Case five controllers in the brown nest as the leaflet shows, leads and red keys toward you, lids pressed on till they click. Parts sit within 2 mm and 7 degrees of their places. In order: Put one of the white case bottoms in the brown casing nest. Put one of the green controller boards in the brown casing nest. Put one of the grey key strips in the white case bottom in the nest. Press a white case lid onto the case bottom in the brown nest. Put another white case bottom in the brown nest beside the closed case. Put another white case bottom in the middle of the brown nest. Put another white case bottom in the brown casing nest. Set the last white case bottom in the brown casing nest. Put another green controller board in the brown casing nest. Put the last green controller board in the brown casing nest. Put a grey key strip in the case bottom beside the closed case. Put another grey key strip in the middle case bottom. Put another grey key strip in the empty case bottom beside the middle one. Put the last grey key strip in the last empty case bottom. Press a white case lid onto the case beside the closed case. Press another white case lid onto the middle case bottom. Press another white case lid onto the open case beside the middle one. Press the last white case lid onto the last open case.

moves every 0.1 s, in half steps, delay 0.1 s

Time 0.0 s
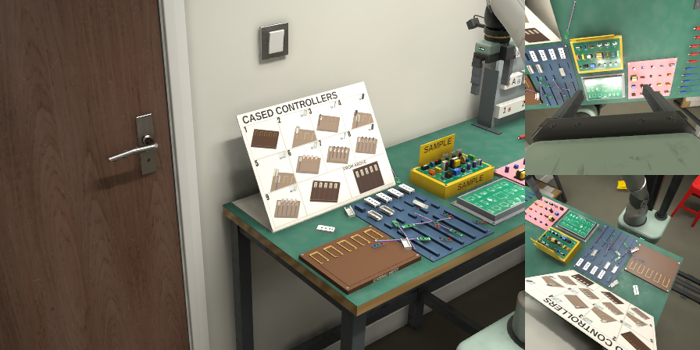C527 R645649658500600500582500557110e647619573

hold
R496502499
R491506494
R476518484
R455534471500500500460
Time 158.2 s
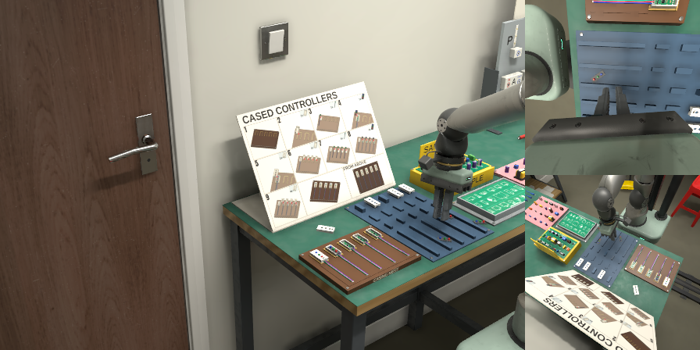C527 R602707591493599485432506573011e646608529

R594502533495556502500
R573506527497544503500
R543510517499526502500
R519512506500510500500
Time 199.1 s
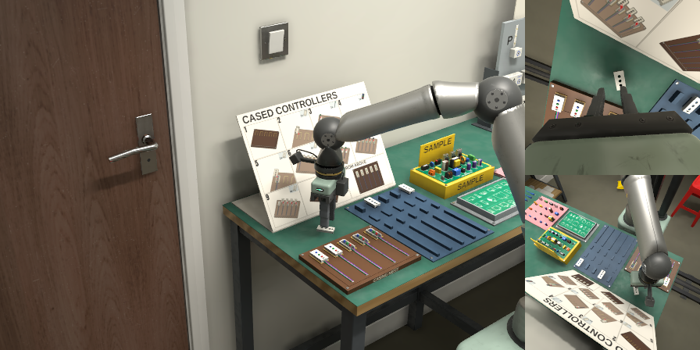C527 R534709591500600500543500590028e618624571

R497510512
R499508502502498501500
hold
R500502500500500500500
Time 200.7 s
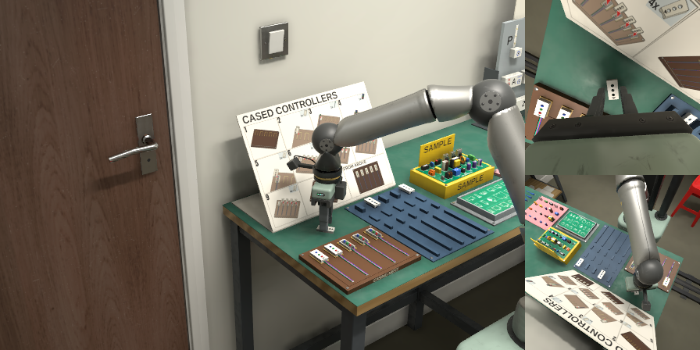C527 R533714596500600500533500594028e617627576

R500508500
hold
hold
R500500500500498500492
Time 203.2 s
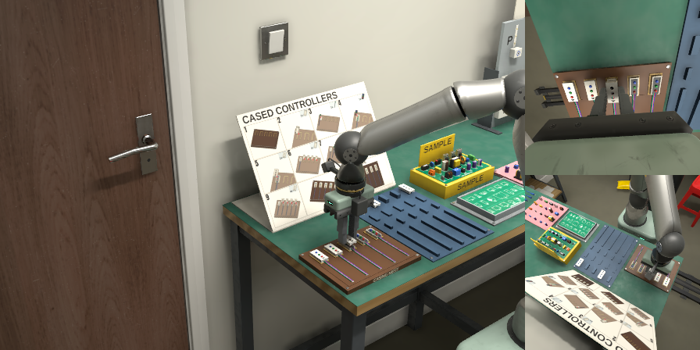C527 R544710573499600500582500557020e625615555

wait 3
R500500500497500501500
R500502500497500503500
R500504500498500506500
R500504500499500504500
R500506500
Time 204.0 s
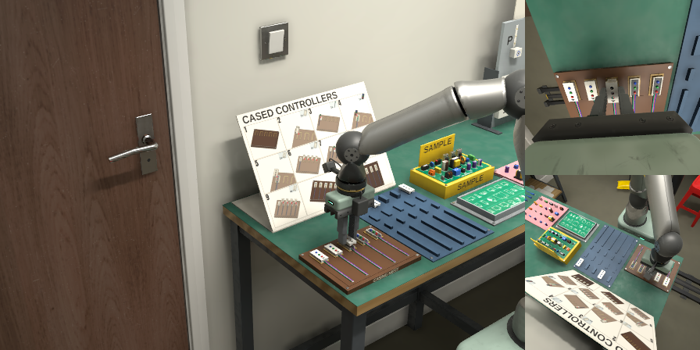C527 R544710573497600499582503557020e626615555

R500510500
R500510500
R500510500
R500508500
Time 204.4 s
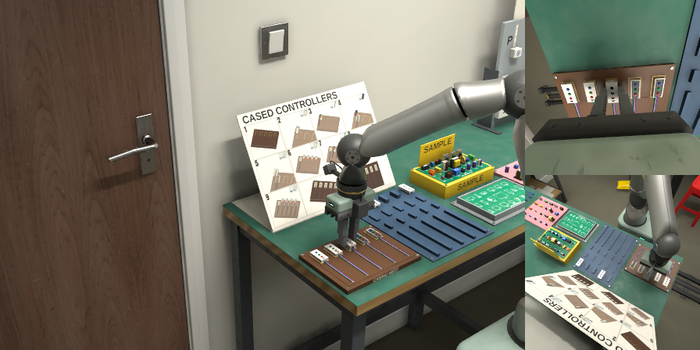C527 R544711573497600498582504557020e626615555

R500506500
hold
hold
R500504500
R500508500
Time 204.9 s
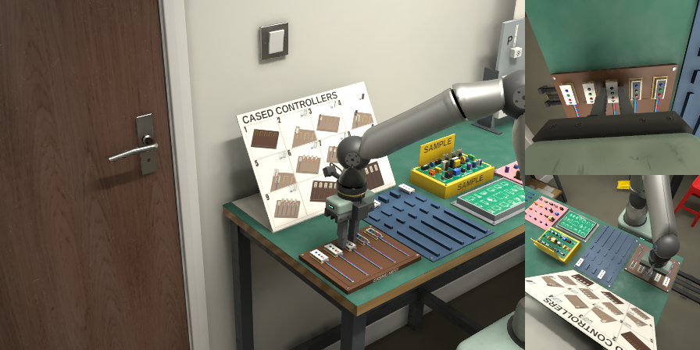C527 R544713573497600498582504557020e625615556

R500514500
R500518500
R500520500
R500522500
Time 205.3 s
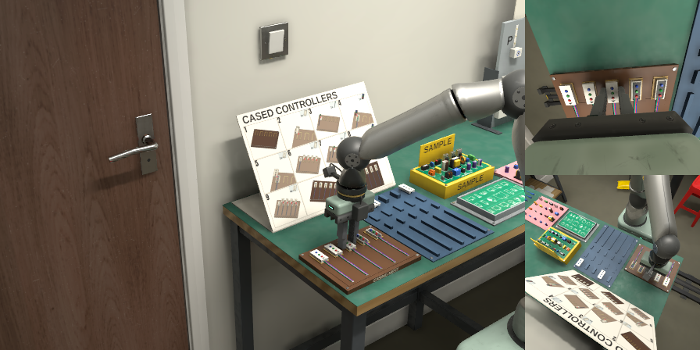C527 R544713573497600499582503557020e625615556

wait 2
R500516500
R500510500
R500506500
R500500500
hold
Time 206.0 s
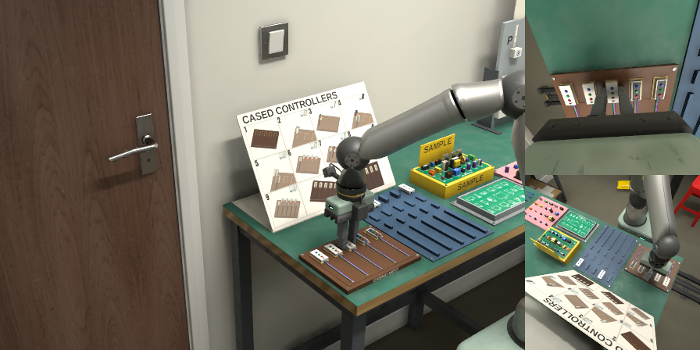C527 R544713573497600498582503557020e625615556

hold
R500500500499500502510
R500500500499500502505
hold
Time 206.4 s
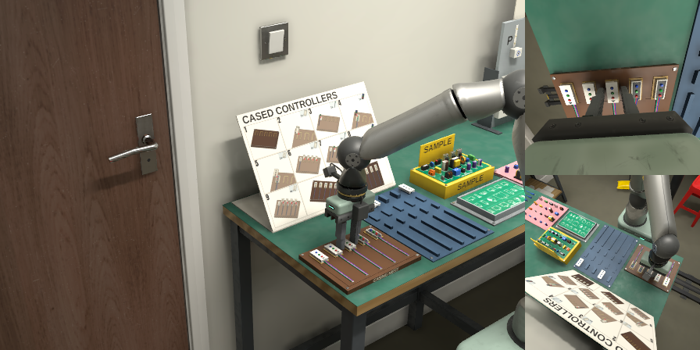C527 R544713573496600498582504557027e626615556

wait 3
R500494500
R500488500
R503482503
R504482510501500498503
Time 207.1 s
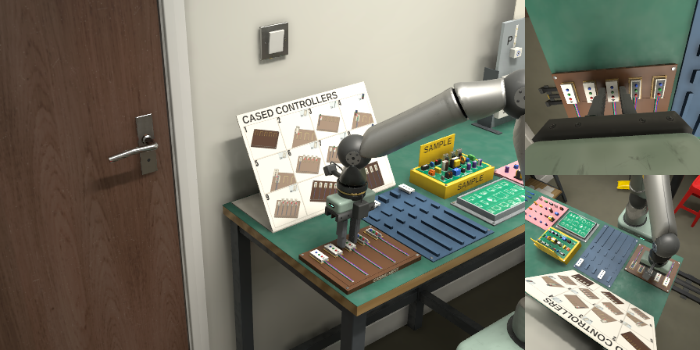C527 R544712573496600498582504557025e626615555

R513486531e511500511
R525492557
R536494583
R541492598501500498500
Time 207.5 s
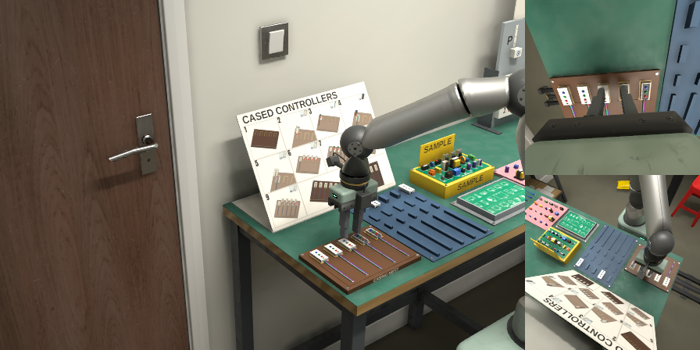C527 R546709578497600498582504557028e629615556

R546492607
R546494607501500496500
R547494609
R545494604
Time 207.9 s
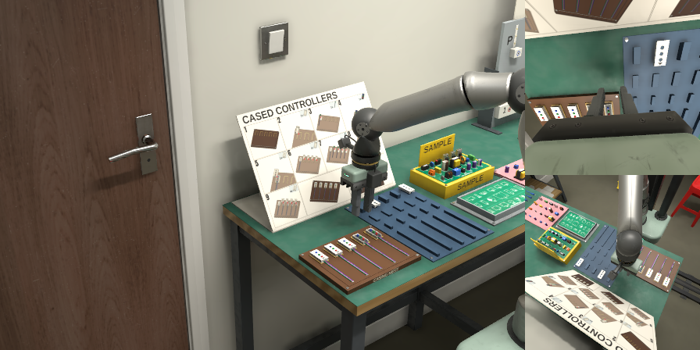C527 R557707603498600499582502557028e632616562

R538496588503500499500
R529502568
R517508539
R507512516
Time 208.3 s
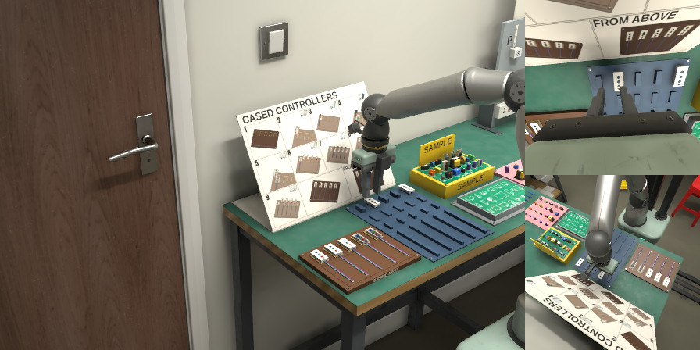C527 R564706621499600499582501557028e633619570

R500510504
R499506502
R500504500
hold
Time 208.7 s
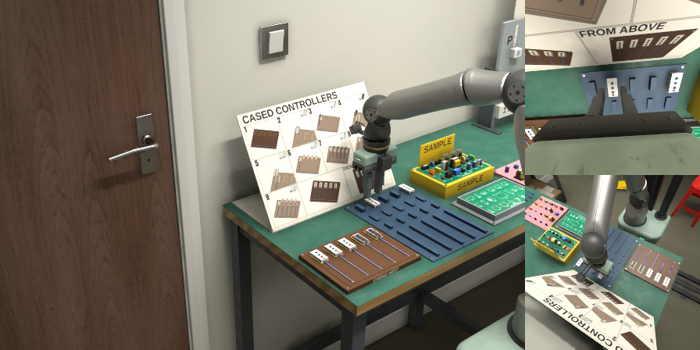C527 R566708625499600500582501557028e633620571

hold
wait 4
R500502500
R500506500501500498500
R501512498
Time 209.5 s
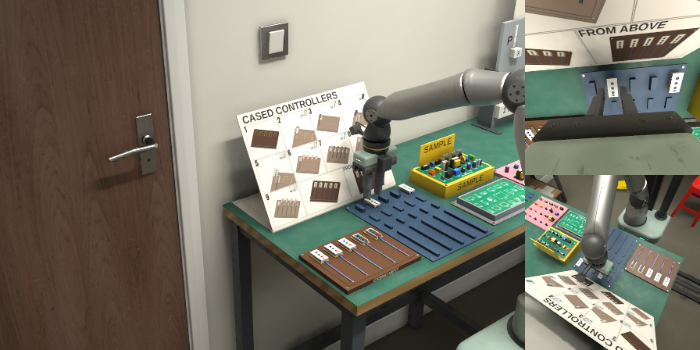C527 R566709624499600500582500557028e633620571

R501516498
R500518500
R500518500
R500514500
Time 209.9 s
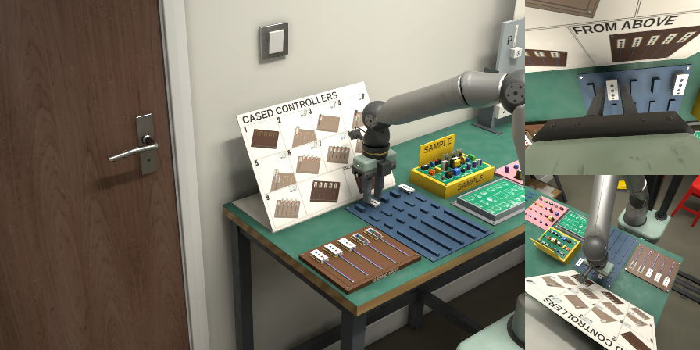C527 R566712624500600500582500557028e633620572

R500508500
hold
hold
R500500500500500500492
hold
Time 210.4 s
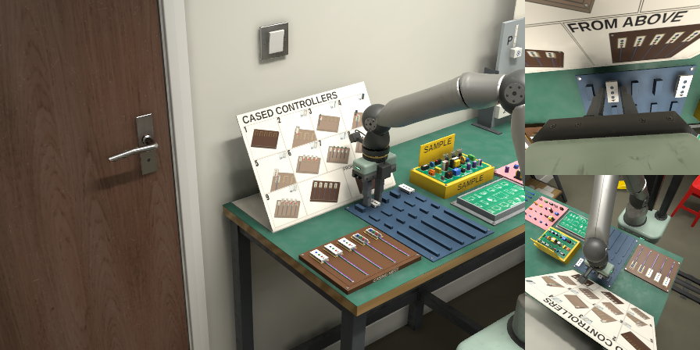C527 R566714624500600500582500557028e632621573

hold
hold
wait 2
R500500500500500500492
hold
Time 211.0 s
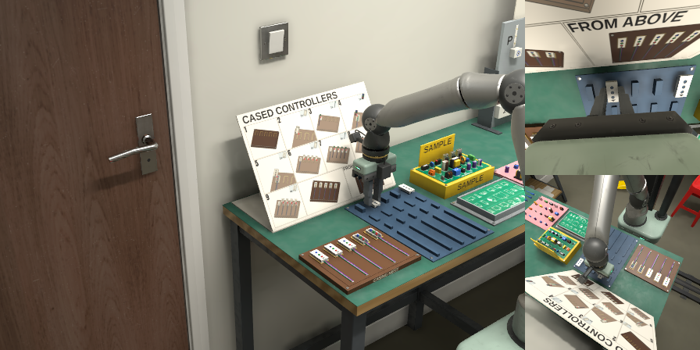C527 R566714624500600500582500557020e632621573

hold
hold
R500494500
R500486500
R498480495500500500504
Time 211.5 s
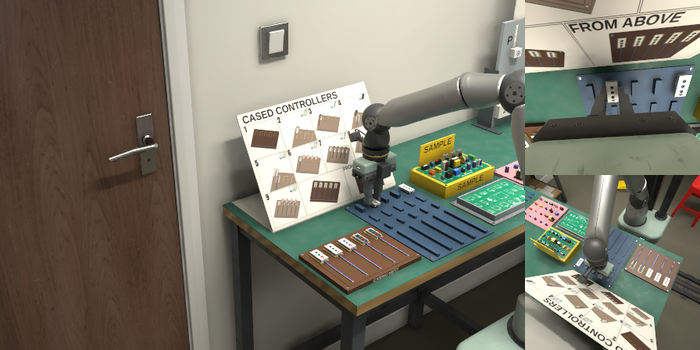C527 R566713624500600500582500557020e632620573

R495480485
R488484459
R478490431
R471492406e501482460
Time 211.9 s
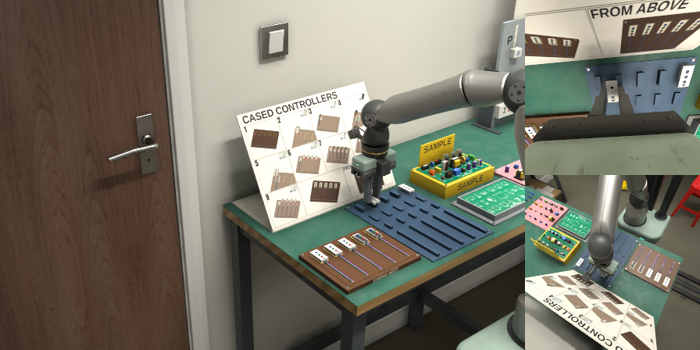C527 R564709618500600500582500557020e633619569

R469492393
R469492389
R467494388
R471496400
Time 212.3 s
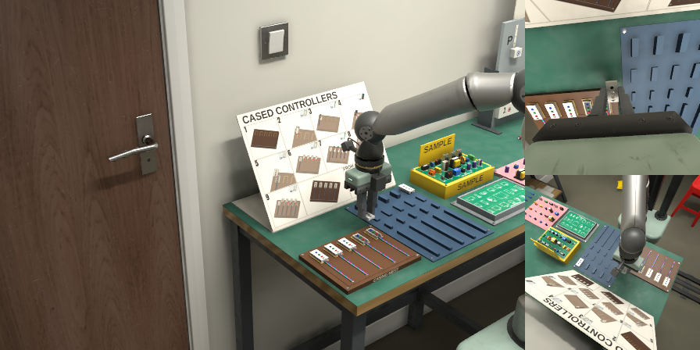C527 R557707594500600501582500557020e632614558

R476500419
R486506449
R492510477498500499500
R497512492
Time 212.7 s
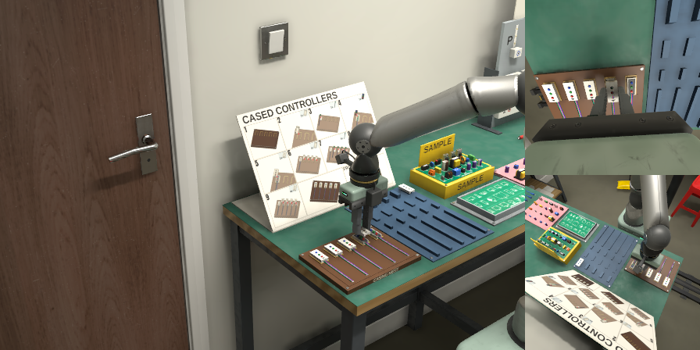C527 R553708579500600501582499557020e631613552

R498508499
R502504501
hold
hold
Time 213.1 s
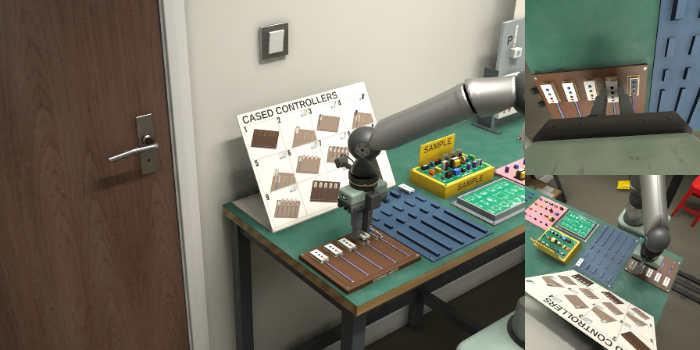C527 R553709579501600500582500557020e630613553

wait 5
R499502502502500501500
R499506502
R500510500
R500510500
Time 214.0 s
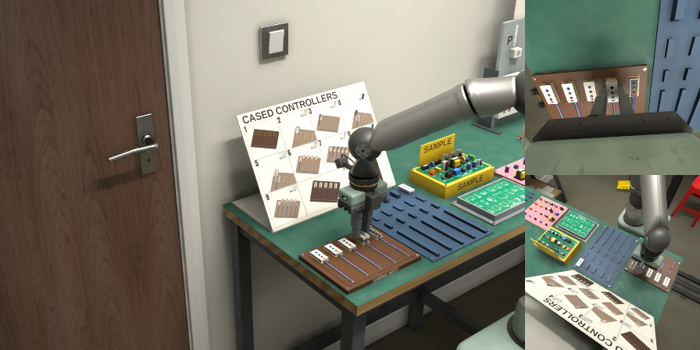C527 R553710579500600501582500557020e630613553

R500510500
R500508500
R500506500
hold
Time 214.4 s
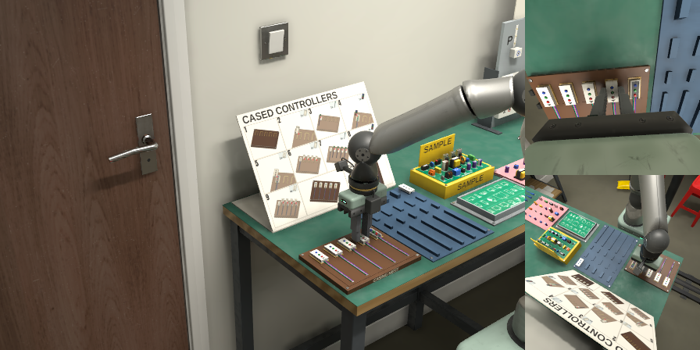C527 R553712579500600501582499557020e630613554

hold
R500504500
R500508500
R500512500
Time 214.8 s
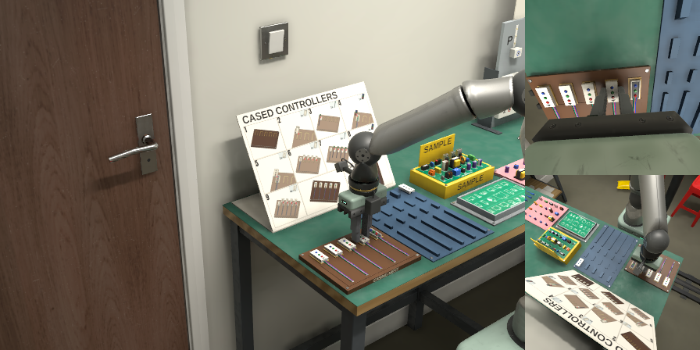C527 R553713579500600501582500557020e630614554

R500518500
R500520500
R500520500
R500518500
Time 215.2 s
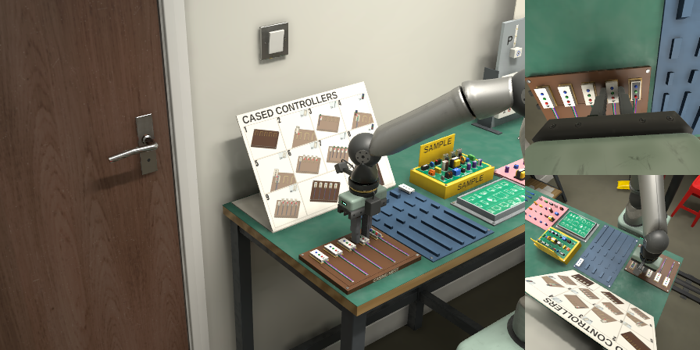C527 R553713579500600501582500557020e629614554

hold
R500512500
R500508500
R500502500
R500496500
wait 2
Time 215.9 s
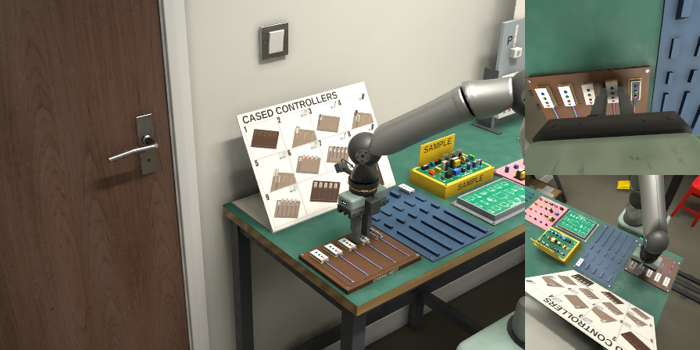C527 R553713579500600501582499557020e630614554

hold
R500500500500502500510
R500500500500502500505
R500500500500500500500
hold
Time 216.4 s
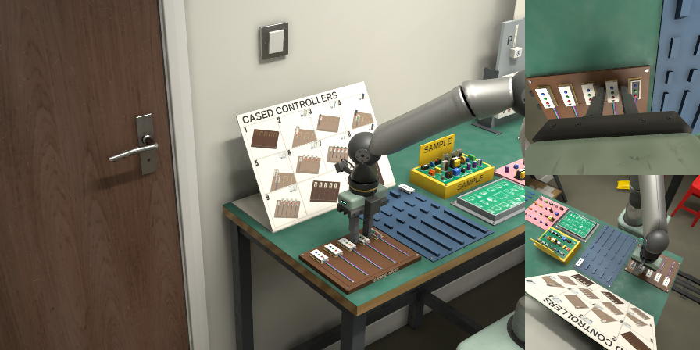C527 R553713579500600501582500557025e630614554

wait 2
R500494500
R500486500
R503482503
R506482511
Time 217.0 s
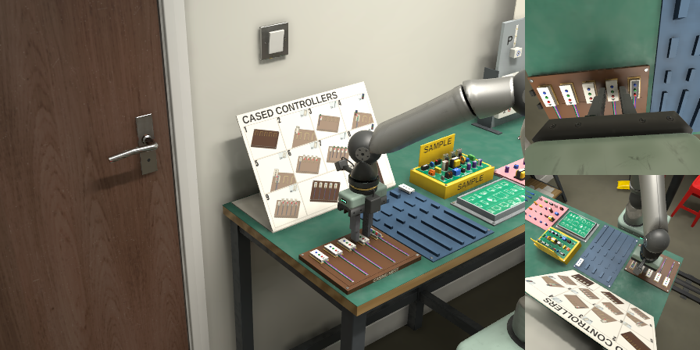C527 R553712579500600501582499557025e630613553

R521486534
R536492560500500500503
R551496583
R560496597
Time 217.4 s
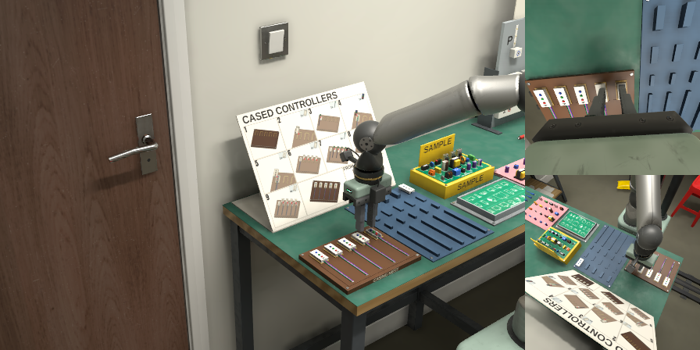C527 R557708586500600501582500557028e633613552

R564494605
R564494605e521508534
R566496606500500500500
R566496606
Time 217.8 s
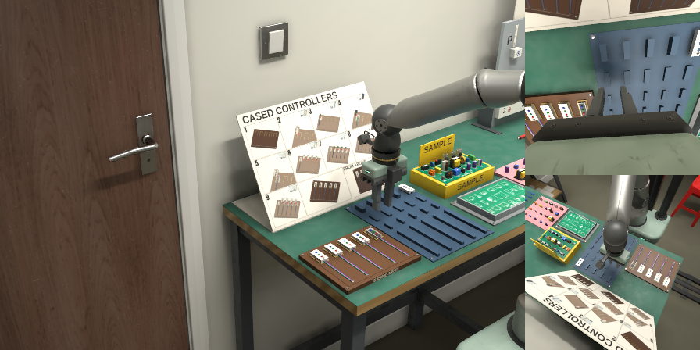C527 R569707606500600501582500557028e637613558

R566494606
R563496601500500500500
R554498586
R544502569
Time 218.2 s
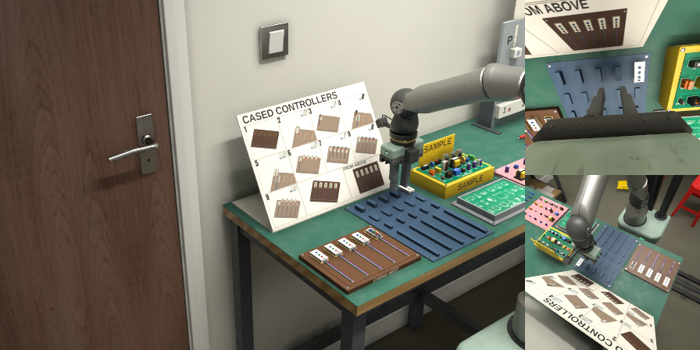C527 R585706632500600500582500557028e641617567

R526506543
R512512520
R502512505
R500508500
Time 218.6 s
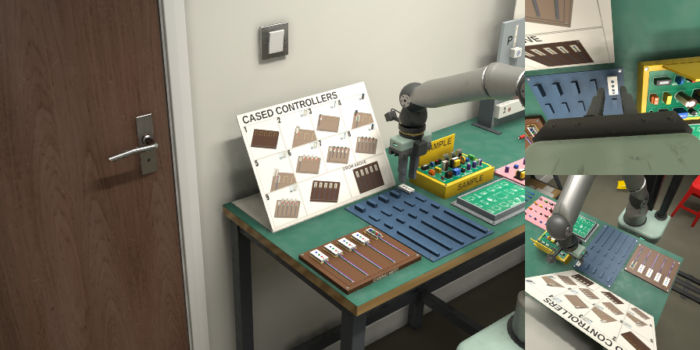C527 R592707642500600500582500557028e642619573

R498504499
hold
hold
hold
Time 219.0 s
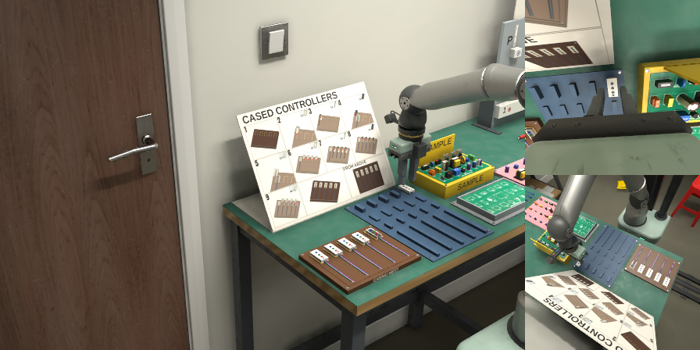C527 R592708643500600500582500557028e642620573

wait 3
R501502498
R501506498
R500512500500498500500
R500518500
R500518500
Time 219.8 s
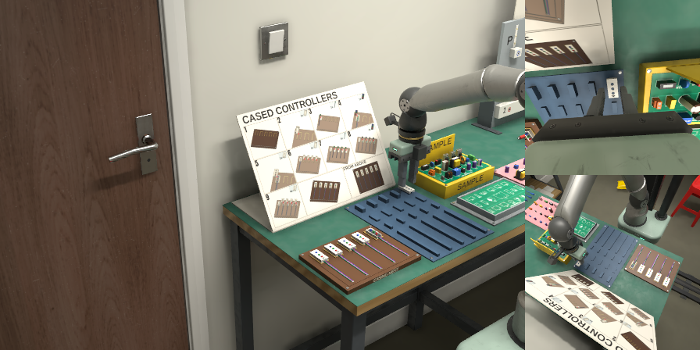C527 R592710642500600500582500558028e642620574

R500516500
R500514500
R500510500
hold
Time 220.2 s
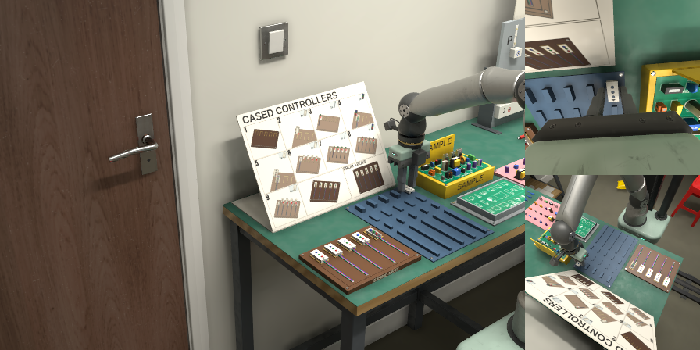C527 R592714642500600500582500558028e642620575

hold
R500500500500500500492
hold
hold
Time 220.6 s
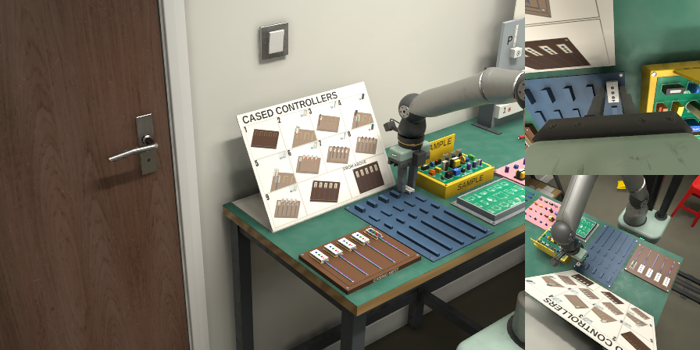C527 R592714642500600500582500558027e642620575

hold
R502500501500500500492
hold
R500500500
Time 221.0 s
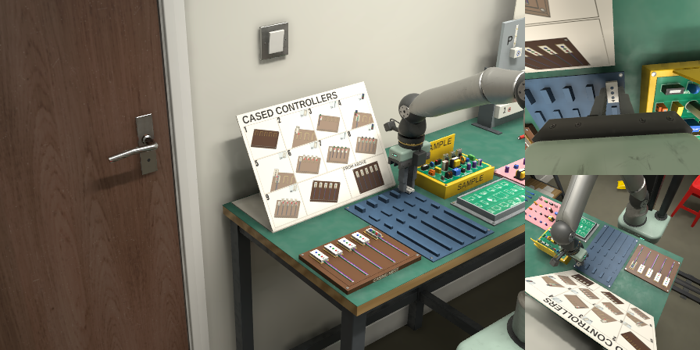C527 R592714642500600500582500558020e642620575

hold
hold
R500500500500500500504
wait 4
R500492500
R500484500
R498480495
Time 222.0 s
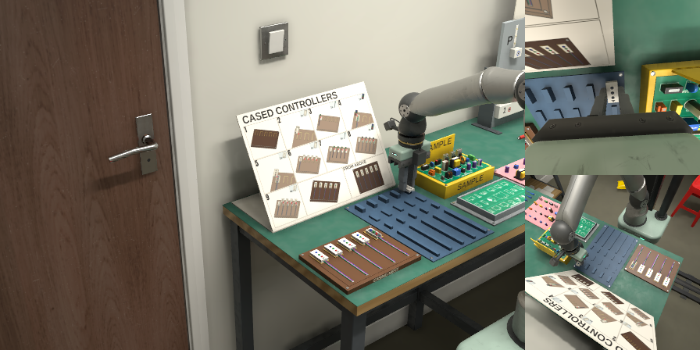C527 R592713642500600500582500558020e642620575

R493480486
R478484459
R463492431
R450494409
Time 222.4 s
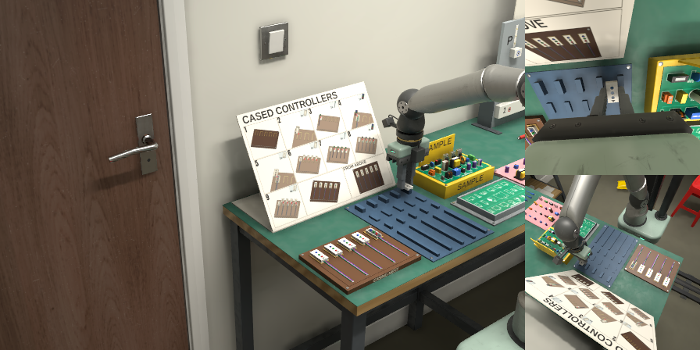C527 R588709636500600500582500558020e641618571

R445494394e492480450
R440494386498500499500
R439496388
R439496388
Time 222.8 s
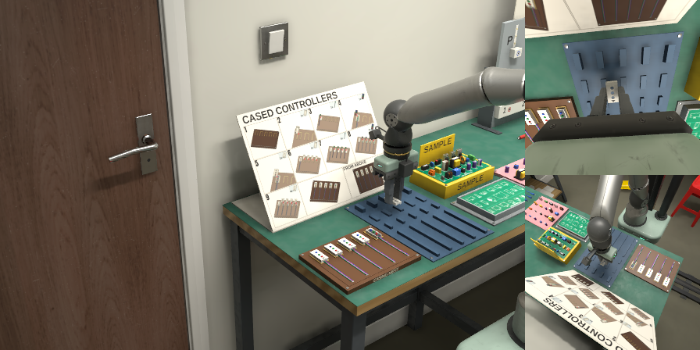C527 R576708612500600500582500558020e639614559

R443494389
R449496402
R458500423
R474506451
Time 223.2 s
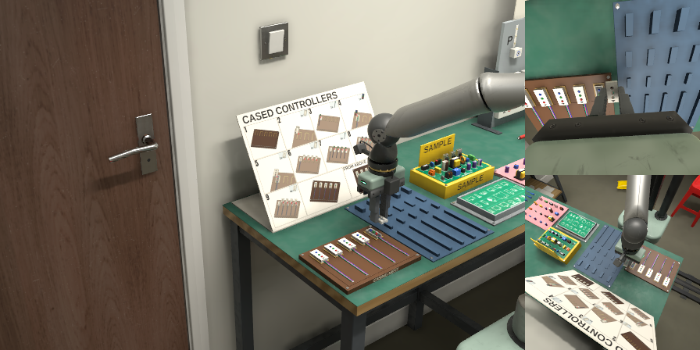C527 R564707590500600500582500558020e636611550

R487512478
R496512494
R499508497
R500504500
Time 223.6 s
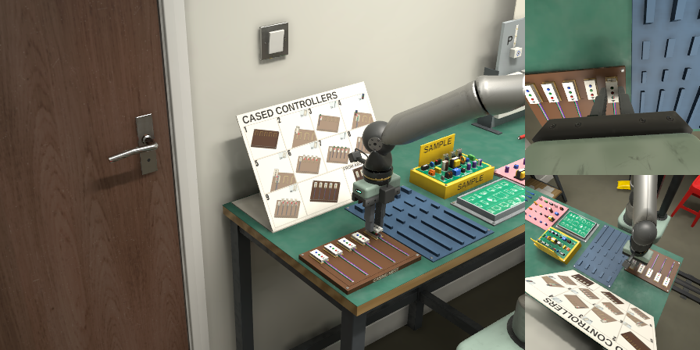C527 R561709585500600500582500558020e635612550

hold
hold
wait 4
R500500500503500499500
R502500501503500497500
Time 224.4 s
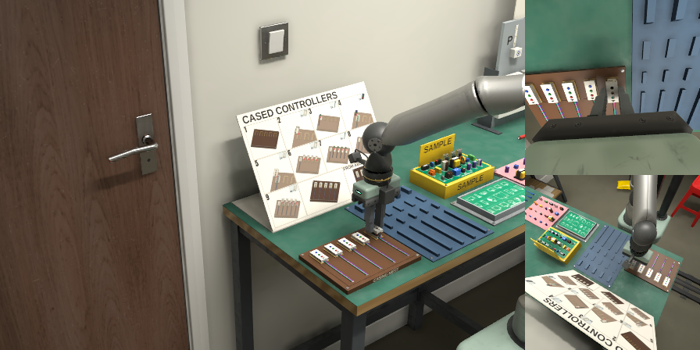C527 R561710585500600500582500558020e635612550

R500502500504500495500
R500504500
R500506500
R502508501
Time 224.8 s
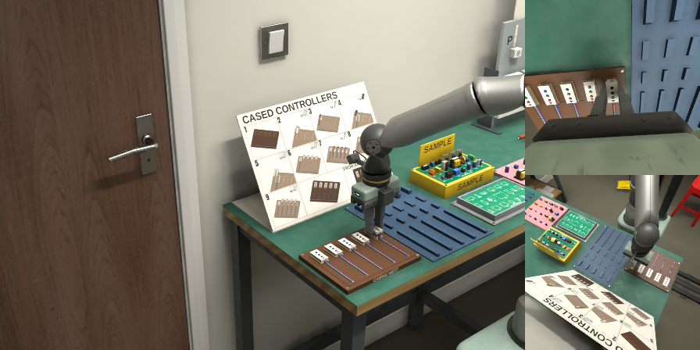C527 R561710585503600502582497558020e634612550

R500512500501500498500
R500512500
R500508500
R500504500
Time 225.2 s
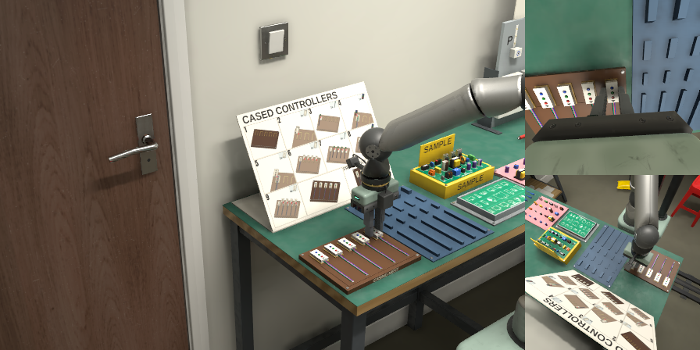C527 R561712585503600503582496558020e633612551

hold
hold
R500504500
R500508500
R500512500
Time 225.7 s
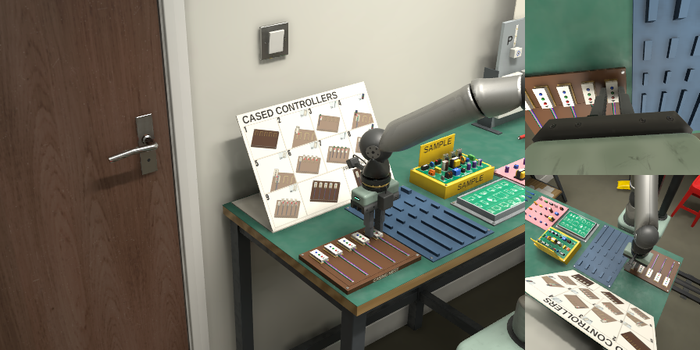C527 R561713585503600503582496558020e633612552

R500518500
R500520500
R502520501
R502520501
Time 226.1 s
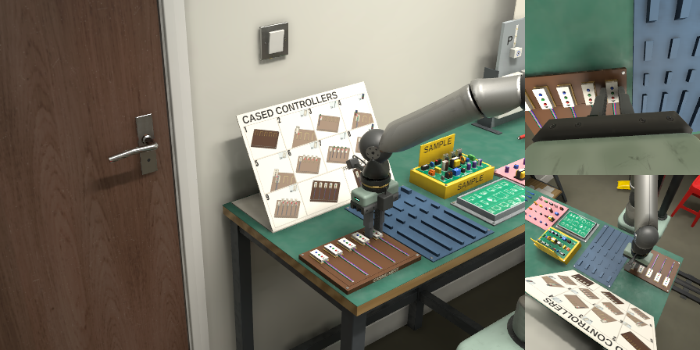C527 R561713585503600502582496558020e633612552

hold
R502514501
R502510501
R502504501
R502498501
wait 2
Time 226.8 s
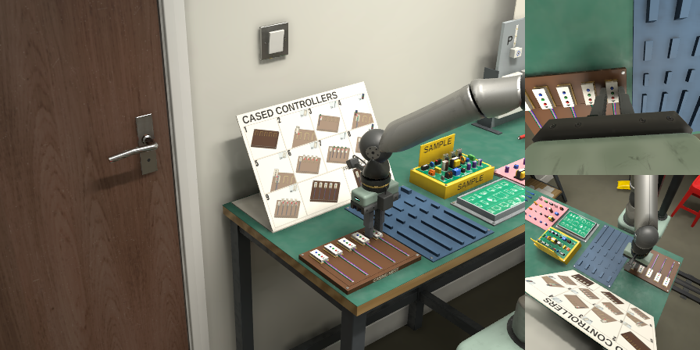C527 R561713585503600503582496558020e633612552

hold
R500500500500500500510
R500500500500500500505
hold
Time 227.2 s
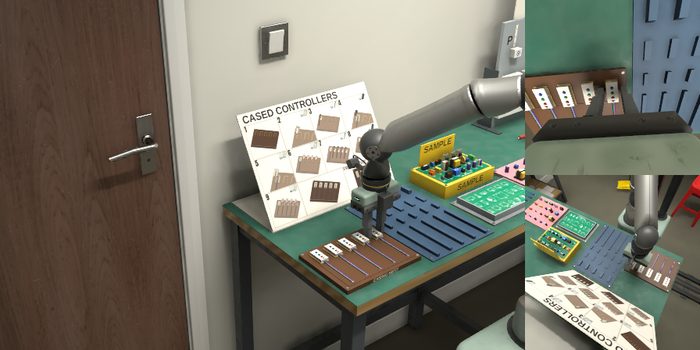C527 R561713585503600503582496558030e633612552

hold
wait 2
R500490500
R500478500500500500540
R501460496500500500540
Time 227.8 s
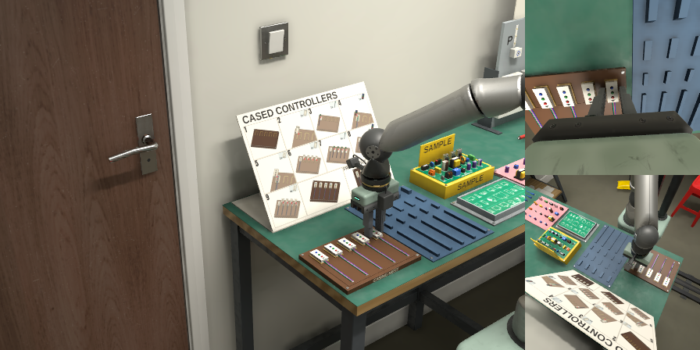C527 R561712585503600503582496558025e633612551

R504444489499500502540
R513428477499500502525
R521416470497500501500
R524412467497500503500
